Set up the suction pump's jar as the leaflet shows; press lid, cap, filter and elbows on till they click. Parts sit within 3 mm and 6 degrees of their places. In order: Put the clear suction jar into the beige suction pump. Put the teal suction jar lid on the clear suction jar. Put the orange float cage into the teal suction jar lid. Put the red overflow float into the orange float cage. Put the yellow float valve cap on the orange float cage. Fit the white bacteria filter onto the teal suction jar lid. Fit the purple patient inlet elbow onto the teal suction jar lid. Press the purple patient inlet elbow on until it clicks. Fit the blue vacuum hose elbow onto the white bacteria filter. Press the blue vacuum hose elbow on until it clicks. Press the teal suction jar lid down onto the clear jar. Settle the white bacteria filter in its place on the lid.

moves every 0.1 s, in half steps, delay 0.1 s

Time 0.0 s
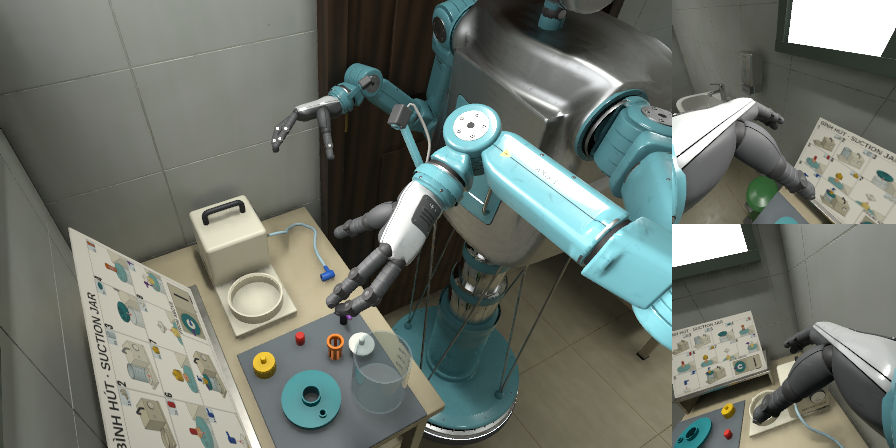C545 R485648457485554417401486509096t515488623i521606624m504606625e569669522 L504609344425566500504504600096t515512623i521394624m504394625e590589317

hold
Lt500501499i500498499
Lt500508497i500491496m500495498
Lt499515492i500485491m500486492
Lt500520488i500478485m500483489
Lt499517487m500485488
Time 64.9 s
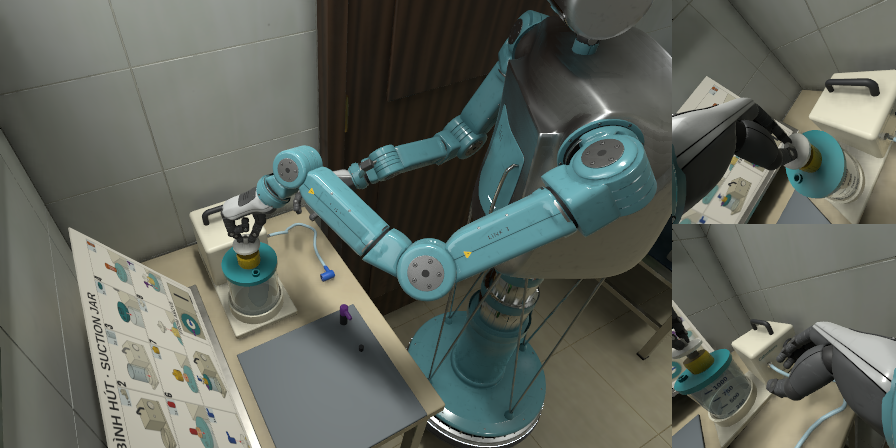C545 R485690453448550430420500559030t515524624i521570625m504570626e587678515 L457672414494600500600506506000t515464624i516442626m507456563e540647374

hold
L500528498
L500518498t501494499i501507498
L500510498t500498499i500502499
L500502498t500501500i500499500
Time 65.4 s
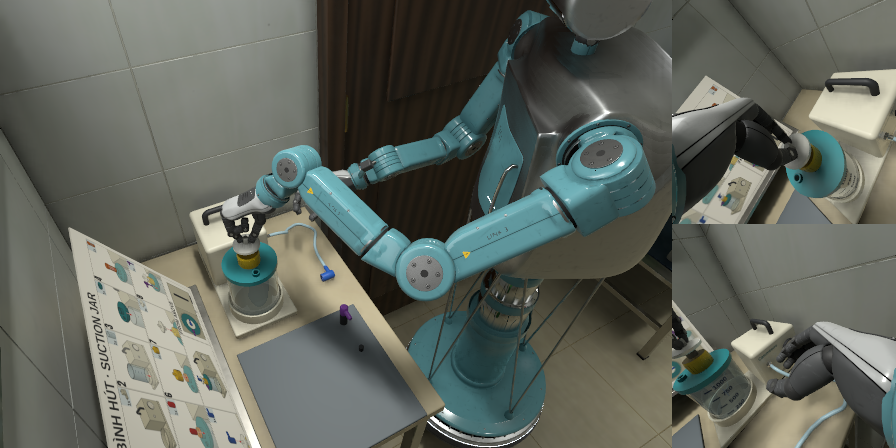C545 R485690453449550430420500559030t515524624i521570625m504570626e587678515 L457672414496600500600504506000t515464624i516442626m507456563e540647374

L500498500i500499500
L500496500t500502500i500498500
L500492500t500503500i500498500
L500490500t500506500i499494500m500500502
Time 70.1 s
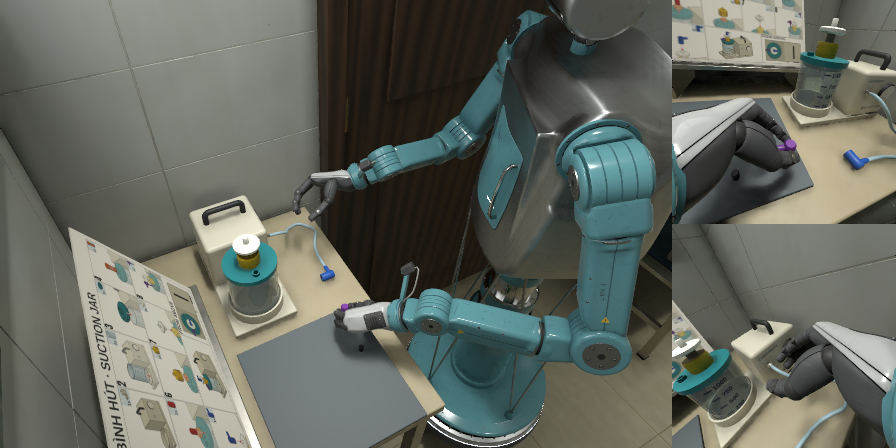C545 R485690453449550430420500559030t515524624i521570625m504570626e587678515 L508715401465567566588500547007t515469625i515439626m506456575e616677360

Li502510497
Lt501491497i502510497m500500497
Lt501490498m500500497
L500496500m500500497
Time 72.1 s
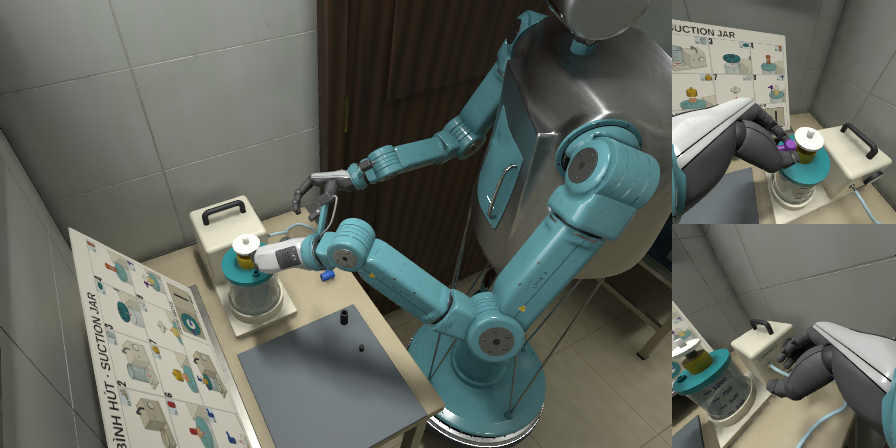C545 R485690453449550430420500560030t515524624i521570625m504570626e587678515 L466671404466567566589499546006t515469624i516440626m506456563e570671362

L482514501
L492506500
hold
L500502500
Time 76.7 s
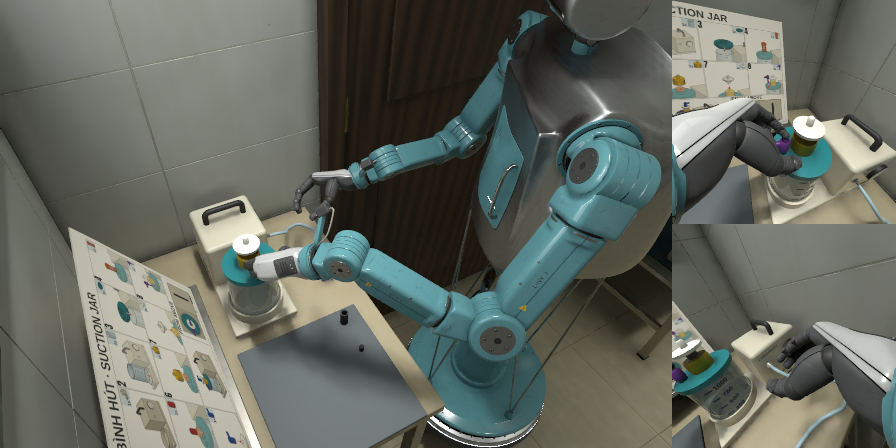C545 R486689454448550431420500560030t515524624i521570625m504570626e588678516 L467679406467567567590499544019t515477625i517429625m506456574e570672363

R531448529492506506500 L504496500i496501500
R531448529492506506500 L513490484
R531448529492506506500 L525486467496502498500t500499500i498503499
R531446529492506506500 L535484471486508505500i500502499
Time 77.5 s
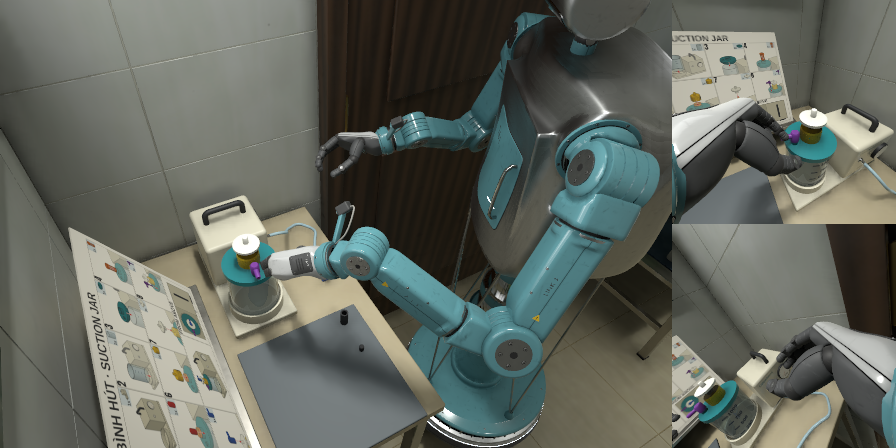C545 R499666467438536431426500567030t515524624i521570625m504570626e599679525 L477676401472576558593508535018t515476625i515430626m506456574e575670354

R525458523494504506500 L539502515470520511500
R514476513 L539504517470520511500
R504492506 L539506519470520511500
R500500500 L541508521470520511500
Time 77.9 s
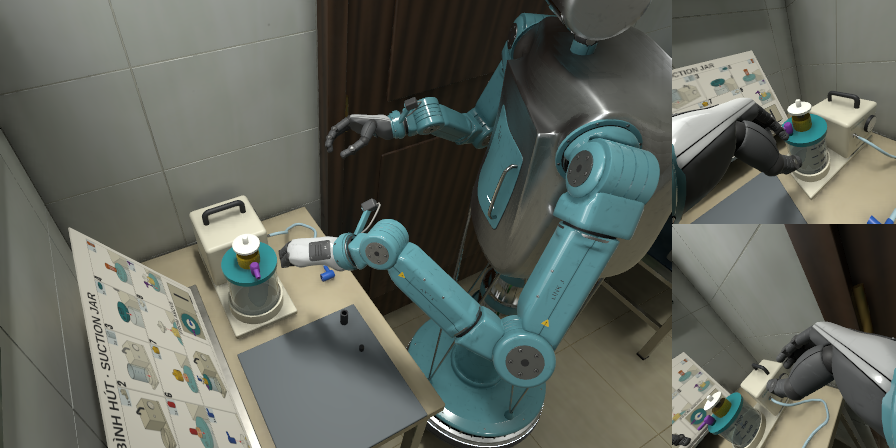C545 R504657471434531431428500569030t515524624i521570625m504570626e603678528 L485676404472585544596522518018t515476625i515430626m506456574e579669349

L541510523468520511500
L543514526468520511500
L545520530470520511500
L545524534470520511500
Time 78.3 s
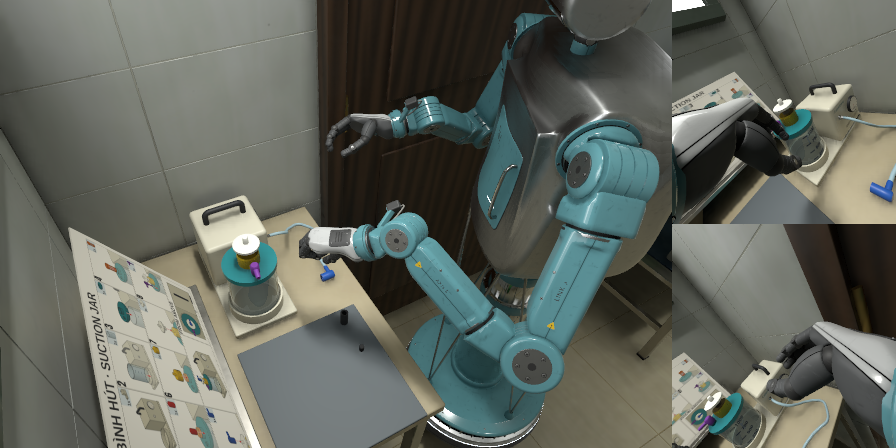C545 R504657471435531431428500569030t515524624i521570625m504570626e603678528 L494679408470591527595532497018t515476625i515430626m506456574e582669347

L545530540470520511500
L548538546470520511500
L550544552470520513500
L552546554470520513500
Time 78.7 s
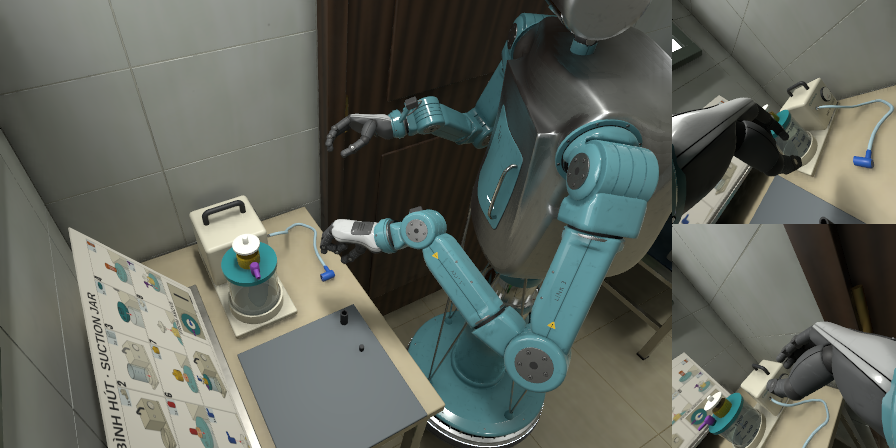C545 R504657471435531431428500569030t515524624i521570625m504570626e603678528 L504685416464593511589537475018t515476625i515430626m506456574e586671349

L552548554468520511500e517516525
L552548554468520511500
L552548554470520511500
L552548556470520511500
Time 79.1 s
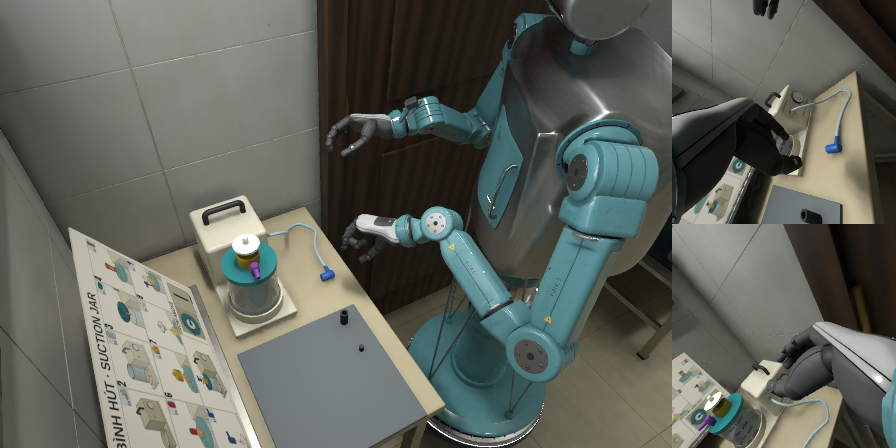C545 R504657471435531431428500569030t515524624i521570625m504570626e603678528 L515695427456590496581537454018t515476625i515430626m506456574e590675354

L552550556470520511500
L552550554470518511500
L554550552470518511500
L554548552470520511500e509512538
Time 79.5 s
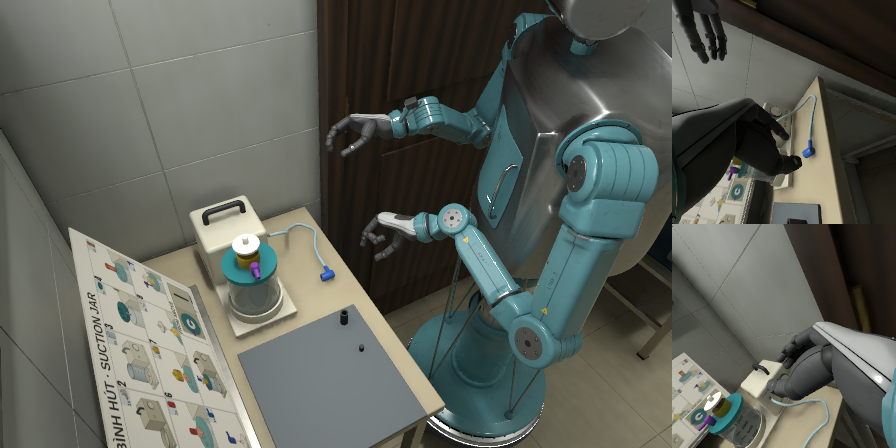C545 R504657471435531431428500569030t515524624i521570625m504570626e603678528 L526706438447583483570531435018t515476625i515430626m506456574e595679363

L550548552470520511500
L544544546472518509500
L537536539478514507500
L523520523488508504500
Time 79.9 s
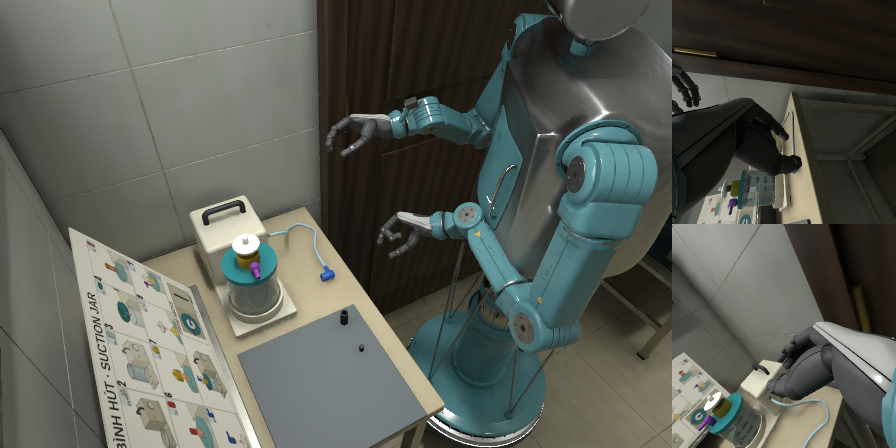C545 R504657471435531431428500569030t515524624i521570625m504570626e603679528 L536715449437574474557521421018t515476625i515430626m506456574e598681371

L508508508
hold
hold
hold
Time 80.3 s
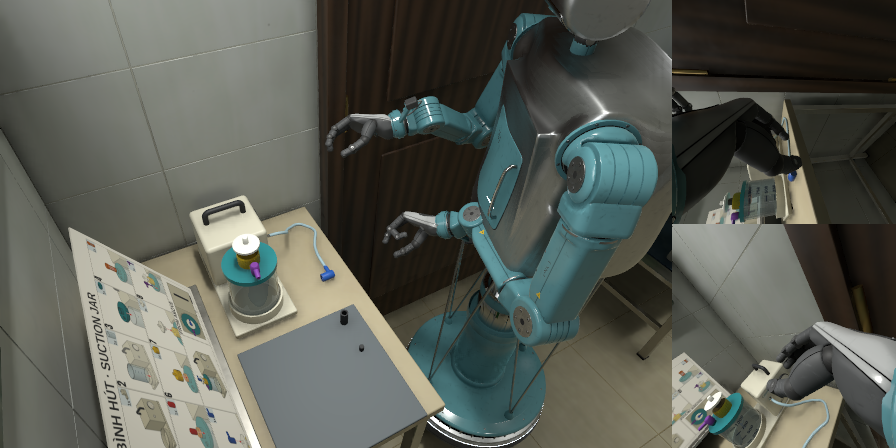C545 R504657471435531431427500569030t515524624i521570625m504570626e603679528 L539718451435571472554518418018t515476625i515430626m506456574e599682374

hold
B503502499
B513508497
B526517495
B537525492
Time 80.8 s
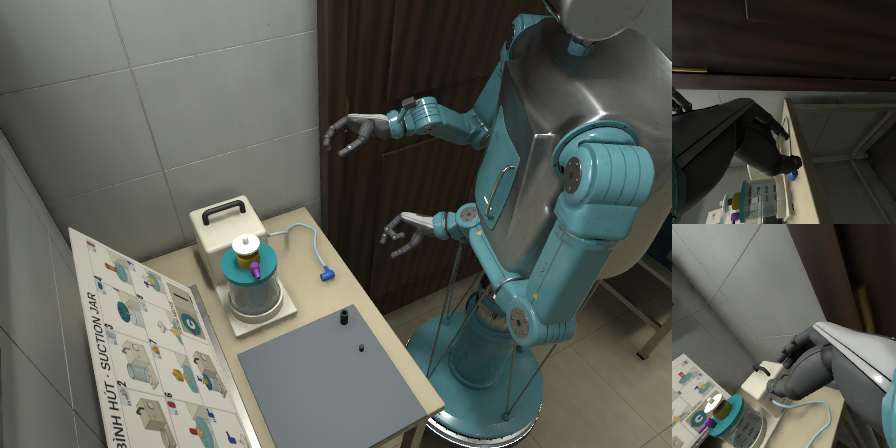C545 R501657470434531432428500569030t515524624i521570625m504570626e601679526 L536718450435571473553518417018t515476625i515430626m506456574e596682372

B543529490
B545530489
B542528490
B535523492
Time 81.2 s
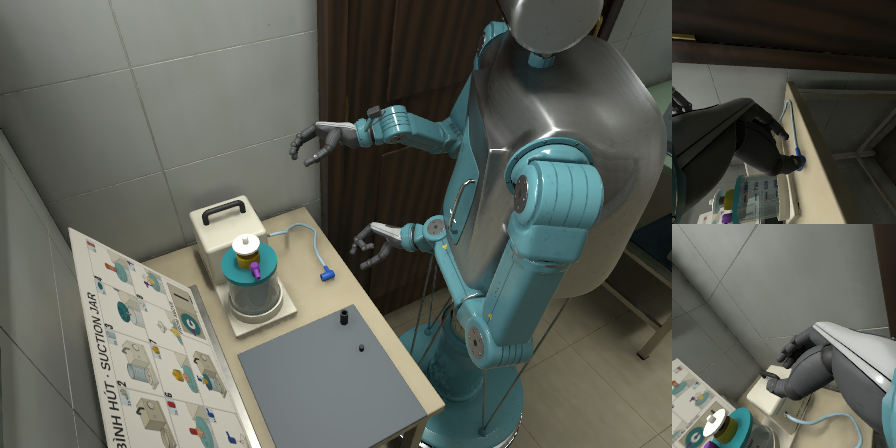C545 R481657462432531434430500571030t515524624i521570625m504570626e584679516 L515718441434571475551518416018t515476625i515430626m506456574e575682362

B525516494
B512508497
R504498504
hold
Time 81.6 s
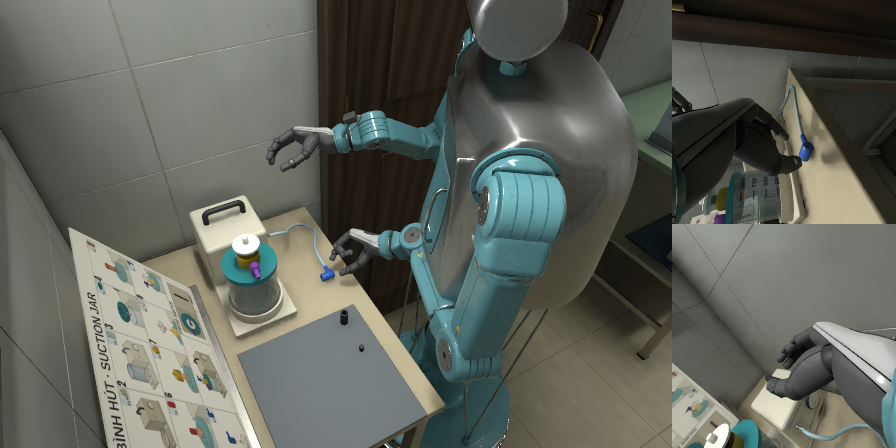C545 R471657459431531435431500573030t515524624i521570625m504570626e573679510 L505718437434571476550517415018t515476625i515430626m506456574e561682356

hold
hold
hold
hold
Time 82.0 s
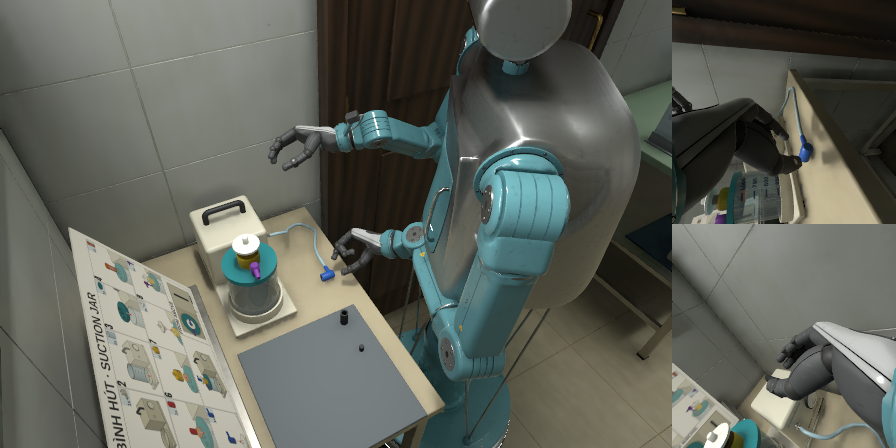C545 R472657459431531435431500572030t515524624i521570625m504570626e574679510 L506718437434571476550518415018t515476625i515430626m506456574e562682356

L490512497500502500500
L477522494500504500500
L471528492
L473528492500502500500t500496500i500503500
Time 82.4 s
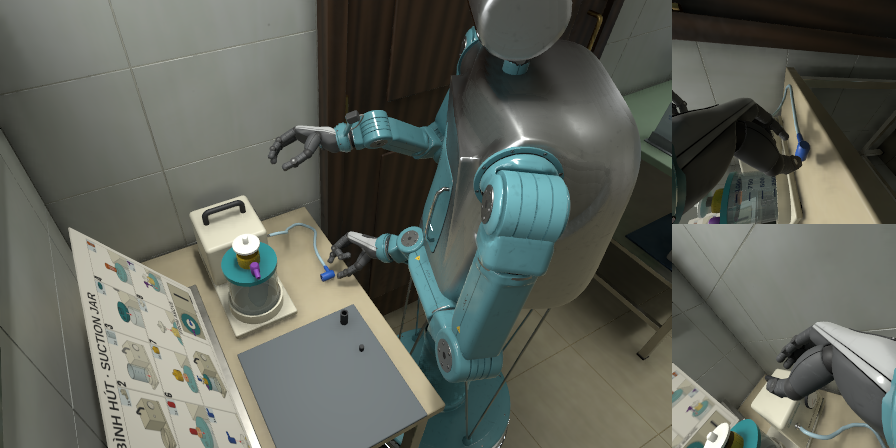C545 R472657459431531435431500573030t515524624i521570625m504570626e573679510 L503721436433571477548517414018t515476625i515430626m506456574e560681355

L477526494t500494500i500506500
L479520494t500494500
L488512495t500494500i500506500
Lt500495500i500506500
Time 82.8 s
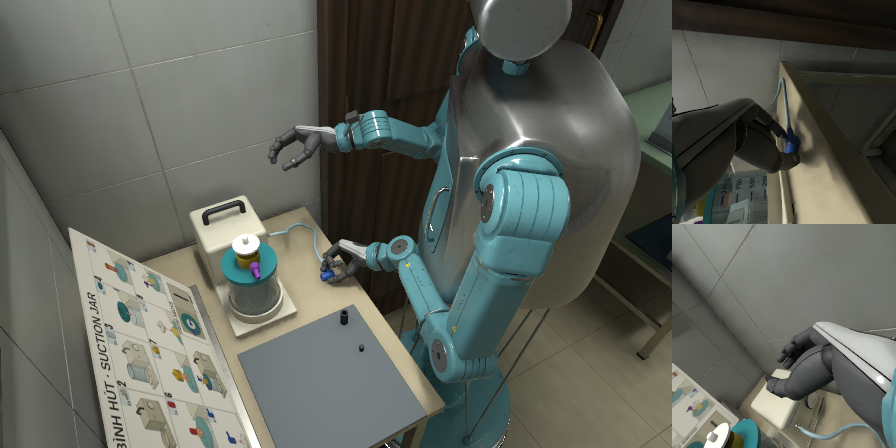C545 R472657459431531435431500573030t515524624i521570625m504570626e573679510 L498726435433571477548518414010t515471625i515435626m506456574e558681355

Lt500495500i500506500
Lt501495498i501506498
Lt501485495i502515495m500500497
Lt502476490i504523490
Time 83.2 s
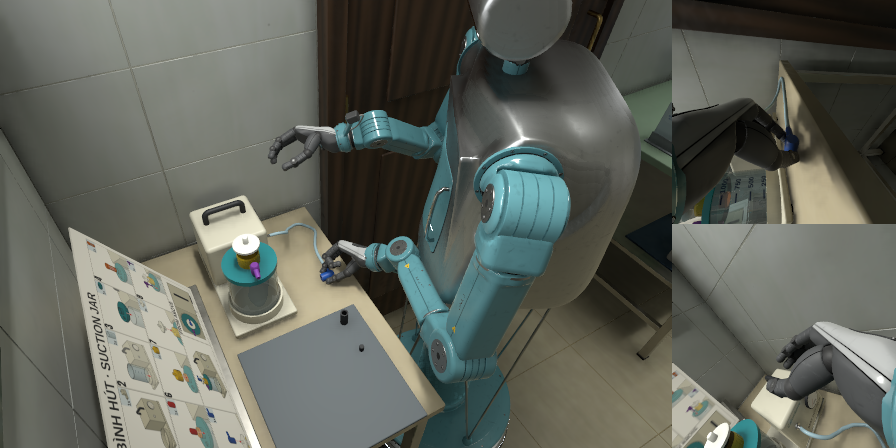C545 R472657459431531435431500573030t515524624i521570625m504570626e573679510 L498726435433571477548518414007t515469625i515438626m506456574e557681355

L500500500t502480493i503518493m500500497
Lt501489496i502511496m500500497
Lt501489497m500500497
Lm500500497
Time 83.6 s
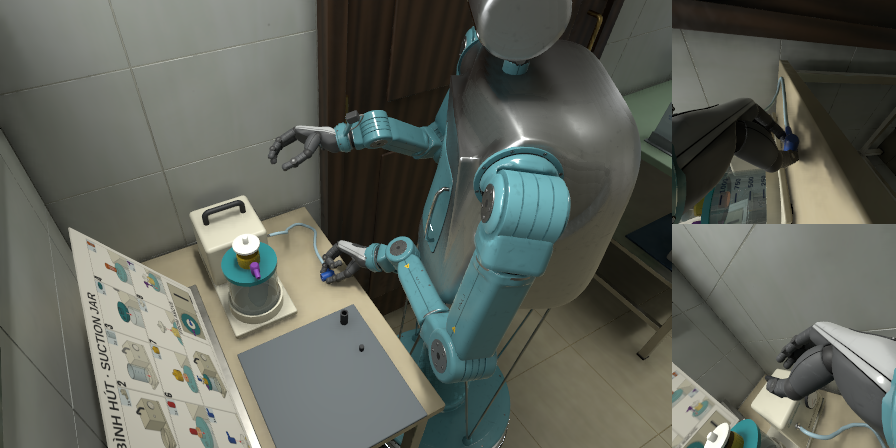C545 R472657459431531435431500573030t515524624i521570625m504570626e573679510 L498726435433571477548517414006t515468624i515439625m506456570e557681355

L500496500m500500497
L500480500
L496458498502500496500m500500497
L490438495509500485500
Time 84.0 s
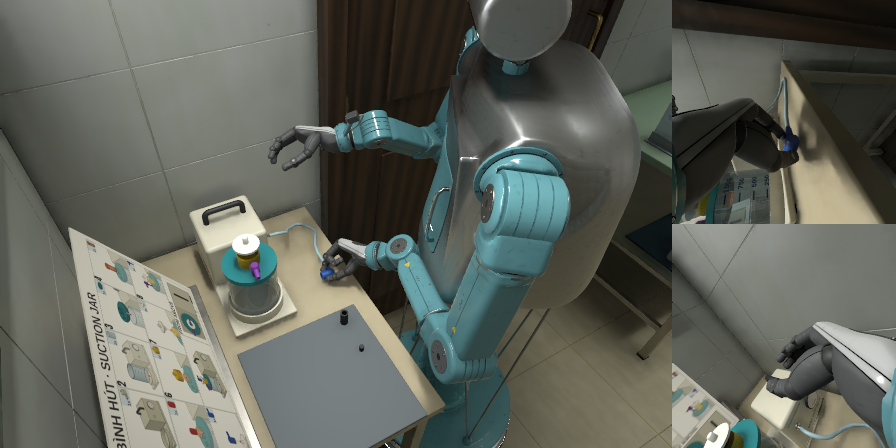C545 R472657459431531435431500572030t515524624i521570625m504570626e573679510 L498723435433571477548517414006t515468624i516439625m507456567e557681355

L483424491514500475500m500500497e466490477
L479416490515500471500t502487496i502512496m500500497e454488478
L477414490517500468500t502484495i502515495m500499498e450486484
L479414490519500466500t502482494i503517494e449484488
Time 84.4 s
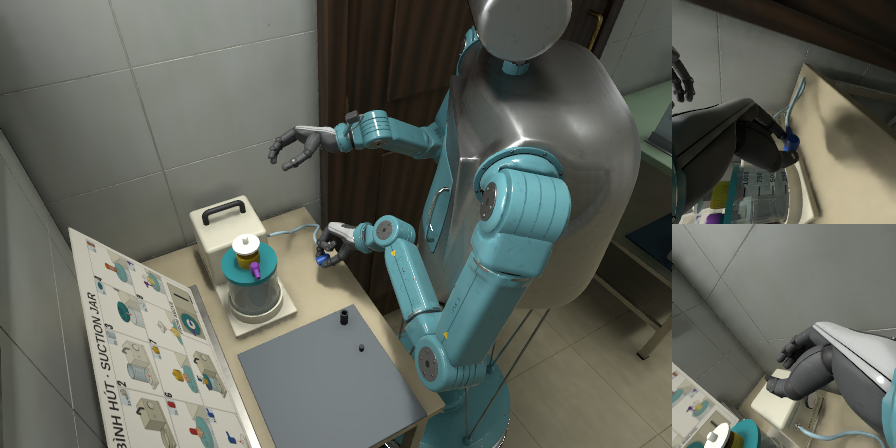C545 R472657459431531435431500572030t515524624i521570625m504570626e573679510 L495707433448584485551517416006t515468624i516439625m507456563e551679350

L479414488519500466500t502479493i503519493
L477416488517500466500t503477491i504522491
L477416488517500466500t503475490i504524490
L479416490519500466500
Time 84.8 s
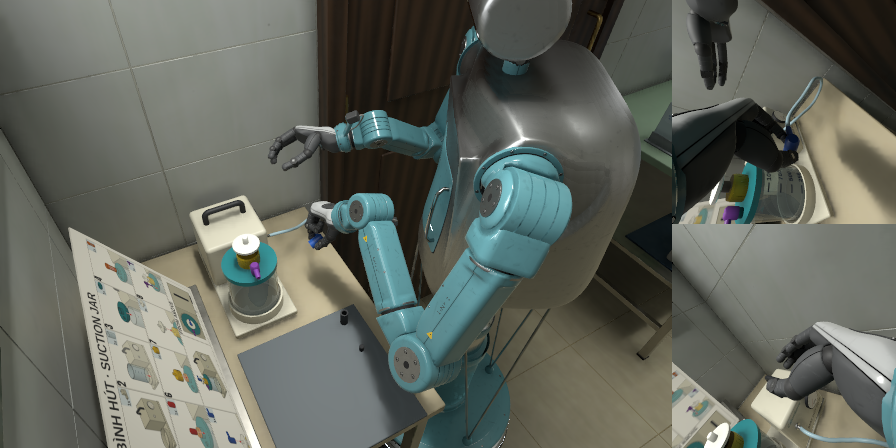C545 R472657459431531435431500573030t515524624i521570625m504570626e573679510 L491689431470595497555515418005t515467624i516439625m507455563e540675349

L477420490519500466500
L475426488517500466500
L471434485517500466500
L464444481519500468500
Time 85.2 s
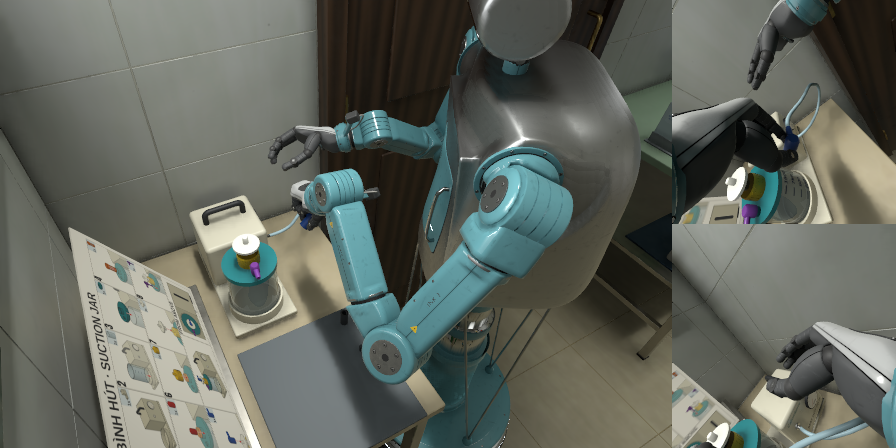C545 R472657459431531435431500573030t515524624i521570625m504570626e573679510 L487673429494599510558512419005t515467624i516439625m507455563e528670351

L460454479519500468500t503479492i504522491
L456466478517500466500t503477491i504523490
L452476474517500466500t503476490i503525489
L447484472519500468500t503479492i501523491
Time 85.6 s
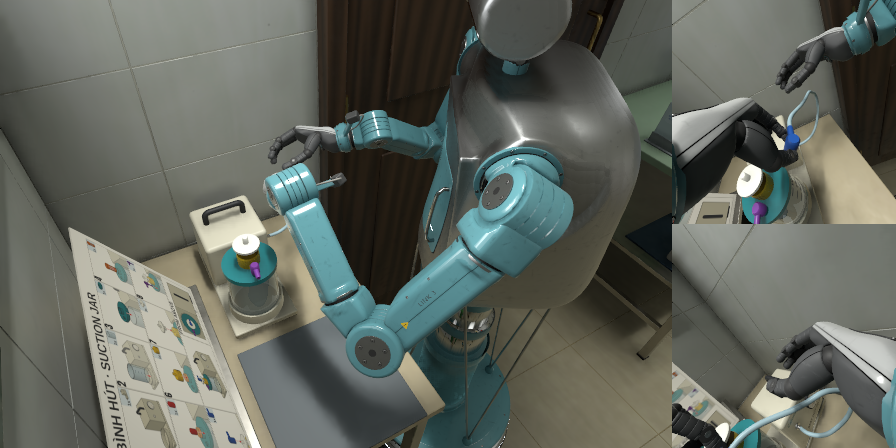C545 R472657459431531435431500573030t515524624i521570625m504570626e573679510 L478664425519595523560508421005t515467624i518439625m507455563e521665352

L443490471519500468500t504476491i501525489
L439498469519500468500t506477491
L439504467517500468500
L437506467517500468500
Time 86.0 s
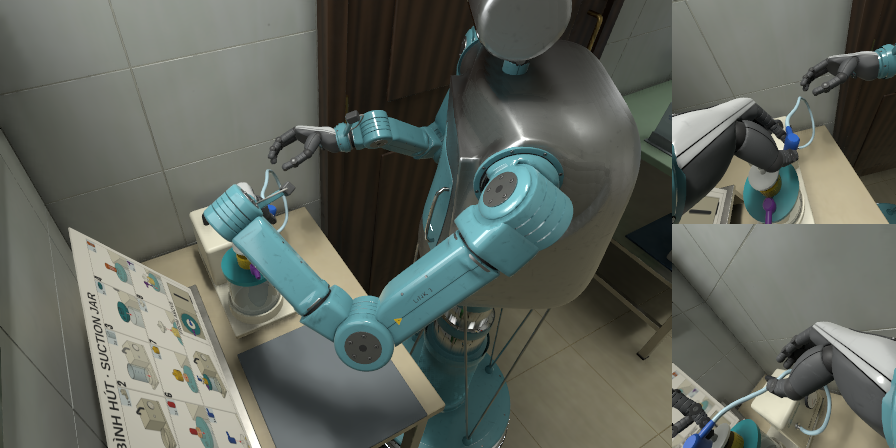C545 R472657459431531435431500573030t515524624i521570625m504570626e573679510 L467662419541584536562504421005t516467624i515438625m507455563e515661352

L439508469515500471500
L456516476510498479500
L473524484505498490500
L487520493502500496500
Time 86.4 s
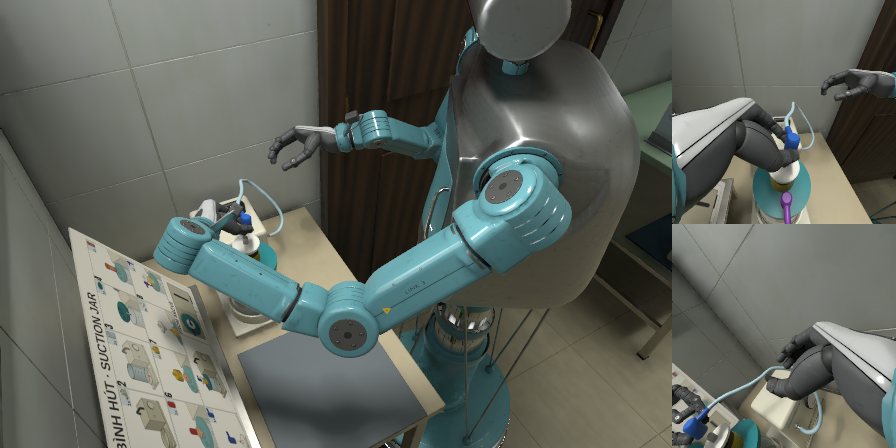C545 R472657459431531435431500573030t515524624i521570625m504570626e573679510 L457664413555571544562500422005t517467624i516439625m507455563e509654354

L494508497t501483494i503518493m500500499
Lt500486495i502516494
Lt500490497i502511496
L500502500
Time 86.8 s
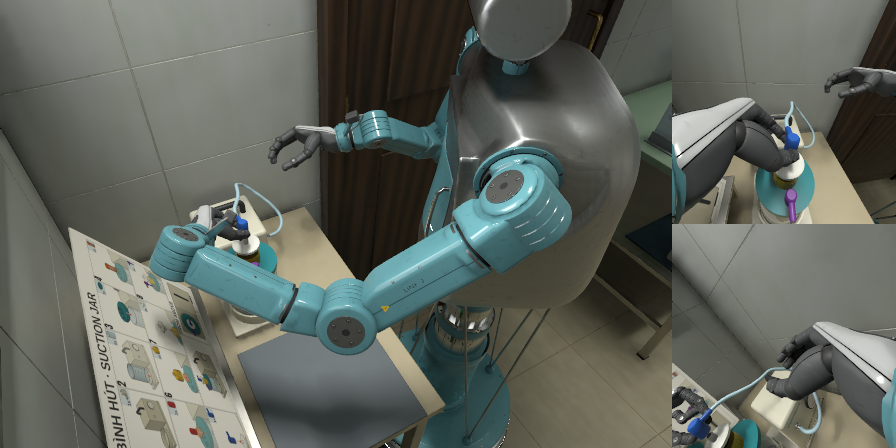C545 R472657459431531435431500573030t515524624i521570625m504570626e573679510 L455665413556570544562500421006t516467624i515439625m507455562e508653355

hold
hold
hold
R496496474508494499500 L500504498512504495500
R491494449518486498500 L500510498519508492500
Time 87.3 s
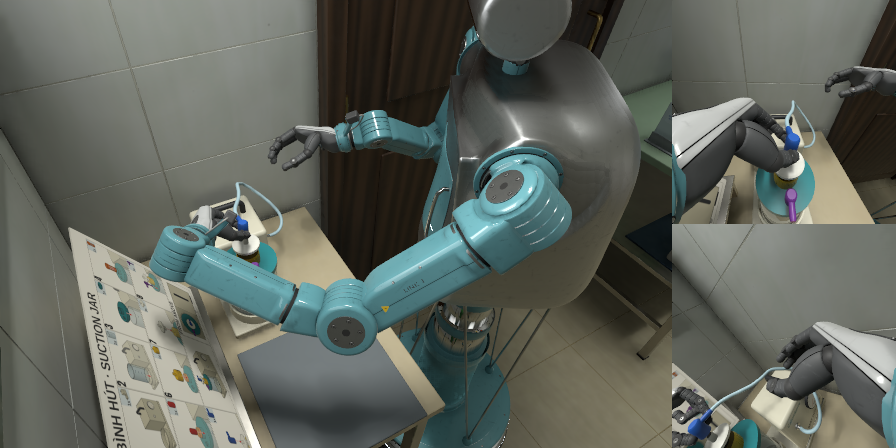C545 R472657459431531435431500573030t515524624i521570625m504570626e573679510 L455665413556570544562500421006t516468624i516438625m507455562e508653355

R488492429524480500500 L498518498516508495500
R487490419526476500500e430490480 L500522498508504497500
R486488413528476498500e421484475 L500524500504502498500
R486488411530476497500e421480469 L500524500
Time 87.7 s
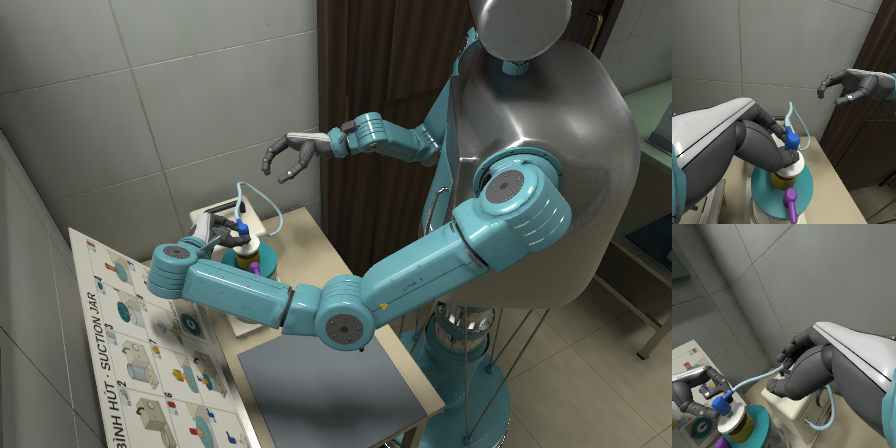C545 R470656445440542432422489562030t515524624i521570625m504570626e562678506 L455669413561563548558506419006t516468624i516438625m507455562e507653356

R486488411530474499500e414470475 L500514500
R488490411528474500500e408460480 L500506500
R484492413528476498500e417460469 L500502500t499488497i502513496m500500501
R481494419524480498500e434464456 Lt499486496i502516495
